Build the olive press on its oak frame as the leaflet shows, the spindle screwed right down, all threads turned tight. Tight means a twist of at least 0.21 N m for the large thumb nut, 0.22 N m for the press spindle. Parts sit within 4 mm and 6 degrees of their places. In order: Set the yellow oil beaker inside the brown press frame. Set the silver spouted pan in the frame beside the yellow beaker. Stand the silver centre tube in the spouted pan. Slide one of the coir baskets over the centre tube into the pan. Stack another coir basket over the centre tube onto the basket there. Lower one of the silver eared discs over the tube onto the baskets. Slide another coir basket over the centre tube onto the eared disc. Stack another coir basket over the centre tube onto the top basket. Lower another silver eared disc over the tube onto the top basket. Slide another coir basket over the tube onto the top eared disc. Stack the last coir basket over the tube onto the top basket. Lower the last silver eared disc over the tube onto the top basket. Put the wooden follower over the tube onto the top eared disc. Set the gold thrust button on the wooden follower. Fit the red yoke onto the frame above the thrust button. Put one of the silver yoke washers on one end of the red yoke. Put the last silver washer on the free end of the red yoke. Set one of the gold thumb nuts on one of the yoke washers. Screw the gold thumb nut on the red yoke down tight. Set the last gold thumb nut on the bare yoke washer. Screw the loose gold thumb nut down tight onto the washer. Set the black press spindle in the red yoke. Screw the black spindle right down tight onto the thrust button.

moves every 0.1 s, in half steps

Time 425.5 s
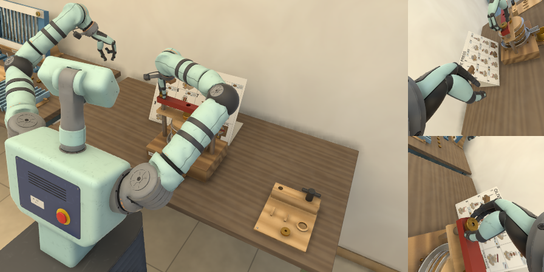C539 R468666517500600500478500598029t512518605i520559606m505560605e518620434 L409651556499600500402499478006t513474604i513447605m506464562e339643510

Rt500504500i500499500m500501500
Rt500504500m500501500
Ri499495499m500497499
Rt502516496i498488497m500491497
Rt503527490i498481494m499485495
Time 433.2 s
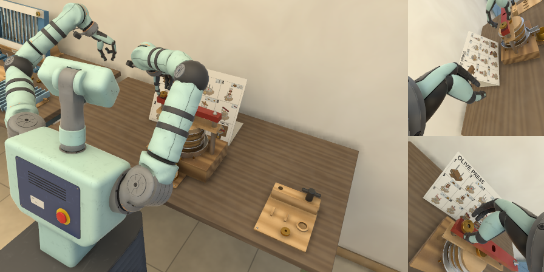C539 R468661517500600500556500583039t512514604i520565605m506565605e496604435 L409651556500600500402499478006t513474604i513447605m506464562e340643510

R545442458500496500500i500504500
R550454452500494500500
R530476471500496502500
hold
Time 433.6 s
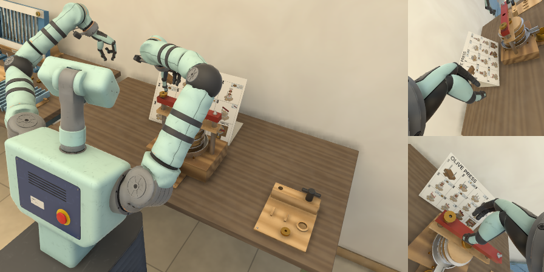C539 R476653510499600500554500584045t512511604i520569605m506568605e504602426 L409651556499600500402499478006t513474604i513447605m506464562e340643510

hold
hold
R500496496
hold
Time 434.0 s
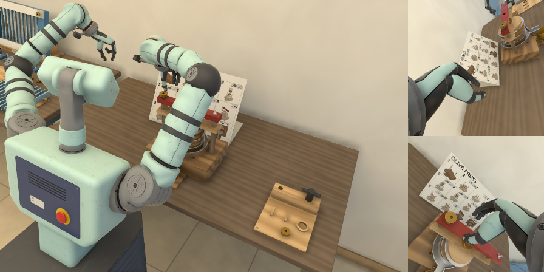C539 R476653510500600500554500584045t512511604i520569605m506568605e504602427 L409651556500600500402499478006t513474604i513447605m506464562e339643510

R503496494
hold
hold
hold
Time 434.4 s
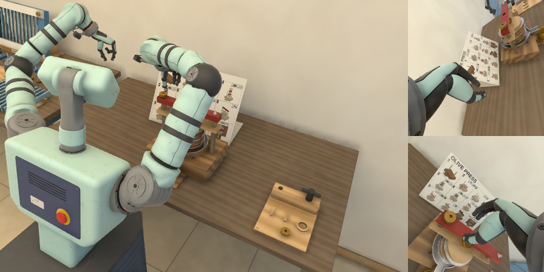C539 R476653510499600500554500584045t512511604i520569605m506568605e504602426 L409651556500600500402499478006t513474604i513447605m506464562e340643510

R500498496
R494502495498498498500e501510512
R483508493494496497500e508524525
R475514492492496497500e517540541
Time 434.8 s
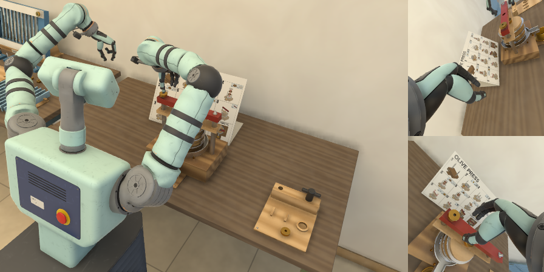C539 R473655509501600497552502585045t512511604i520569605m506568605e505604429 L409651556499600500402499478006t513474604i513447605m506464562e340643511

R473514490492496497500e524556548
R477508490494494498500e530570552
R488500495e532582552
R504488498504500502500e532588548
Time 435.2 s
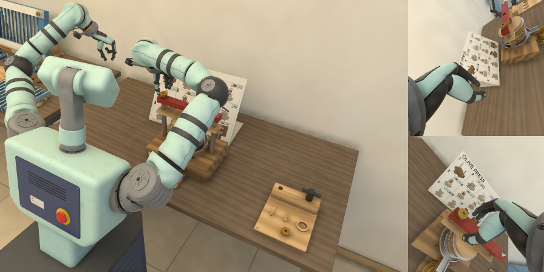C539 R469656508503600494550504587045t512511604i520569605m506568605e511617439 L409651556500600500402499478006t513474604i513447605m506464562e339643510

R518484499506504503500e531590540
R530482502508506503500e526574526
R532484503508506503500e520562518 Le506502505
R524488500506506503500e511544513
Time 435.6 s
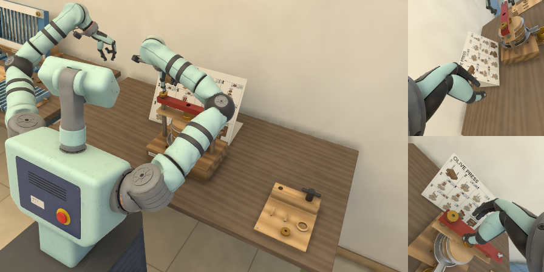C539 R475653509499600499553501585045t512511604i520569605m506568605e517633444 L409651556499600500402499478006t513474604i513447605m506464562e339643510

R514494499e505524508
hold
hold
R500496496
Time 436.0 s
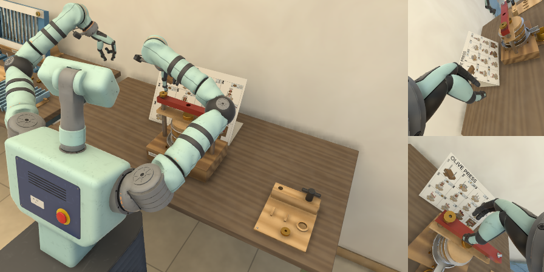C539 R476653510499600500554500584045t512511604i520569605m506568605e518635445 L409651556500600500402499478006t513474604i513447605m506464562e339643510

hold
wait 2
R500498498
hold
hold
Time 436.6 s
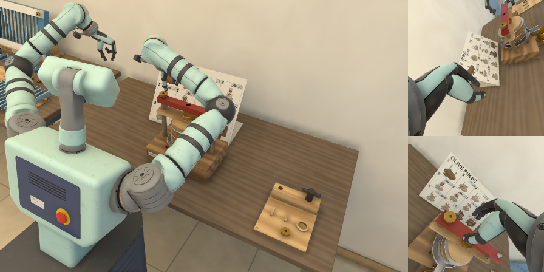C539 R476653510499600500554500584045t512511604i520569605m506568605e518635445 L409651556500600500402499478006t513474604i513447605m506464562e339643510

R507498491
R535496465500494500500
R567494438500488500500
R584500427500488500500e575534434
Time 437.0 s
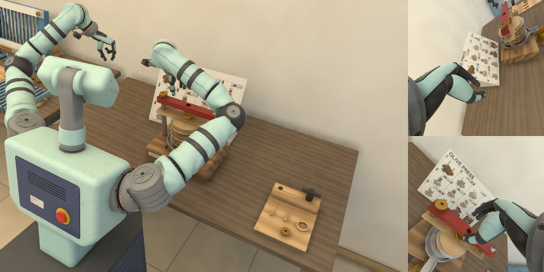C539 R485653501499600501549500587045t512511604i520569605m506568605e526637438 L409651556500600500402500478006t513474604i513447605m506464562e340643511

R586508425500488500500e570540428
R582516427498488500500e566546422
R580520429498486500500e559552417
R580526429498488498500e551552412
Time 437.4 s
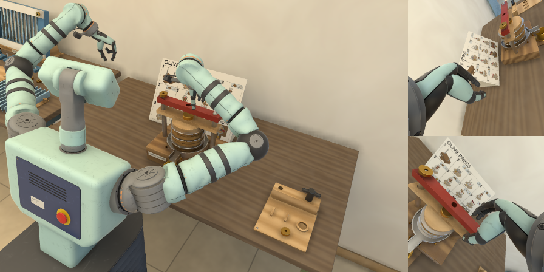C539 R503657486499600501540500591045t512511604i520569605m506568605e540646420 L409651556500600500402499478006t513474604i513447605m506464562e340643511

R580530429498488498500e542552406
R580534429498488500500e536552397
R580536429498488500500e526552396
R577538431498490500500e515548394
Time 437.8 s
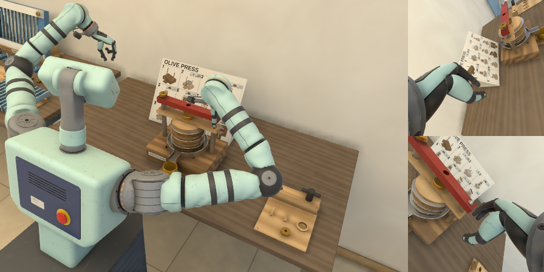C539 R521665471499600500532500595045t512511604i520569605m506568605e548657397 L409651556500600500402499478006t513474604i513447605m506464562e340643511

R575542432498490500500e505548395
R573544430498490498500e498556402
R571546430498490498500e491568418
R571548432498492500500e485582437
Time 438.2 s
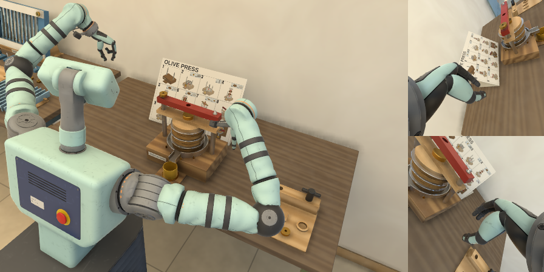C539 R536675456499600500525500597045t512511604i520569605m506568605e547670375 L409651556500600500402499478006t513474604i513447605m506464562e340643511

R571548430498492500500e480588447
R570550428498492498500e474586454
R568550426498492498500e469580460
R566550426498492498500e467572467
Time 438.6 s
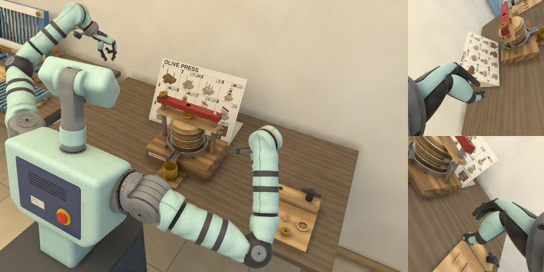C539 R552686441499600500519500598045t512511604i520569605m506568605e542689365 L409651556499600500402499478006t513474604i513447605m506464562e340643511

R564552426498494500500e466564473
R562554429498494500500e466558479
R563554431498492498500e469550485
R561558431e469546490
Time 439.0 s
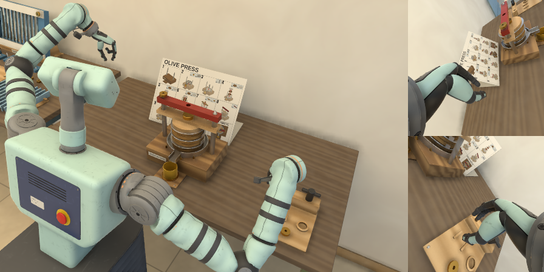C539 R565699425499600500513500599045t512511604i520569605m506568605e534702359 L409651556499600500402499478006t513474604i513447605m506464562e340643511

R559562431e469544494
R557566433e472542502
R551570438e475542510
R538568453e475538516
